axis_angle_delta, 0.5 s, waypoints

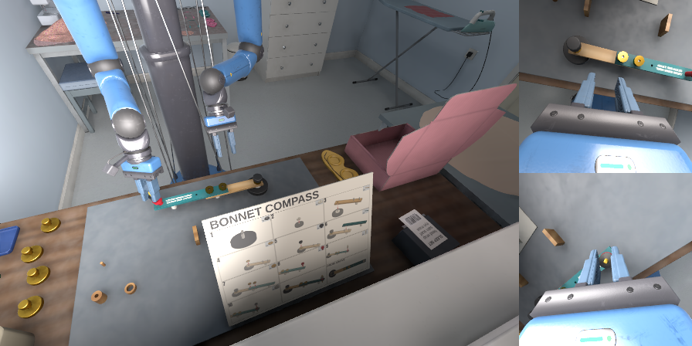R 347 -244 103, 34 -12 -93, -67 -73 -15, 23. L 321 23 143, 49 -9 -87, -17 -98 0, 38. Base. Camera 855 -206 689, -54 38 -75, 53 85 4

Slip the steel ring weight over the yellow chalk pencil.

right position: 0.0 0.4 -0.1; rotation: -0.98 0.21 0.00 4.8; gripper: 1.4
left position: 0.0 0.0 0.0
base: 0.0 0.0 0.0
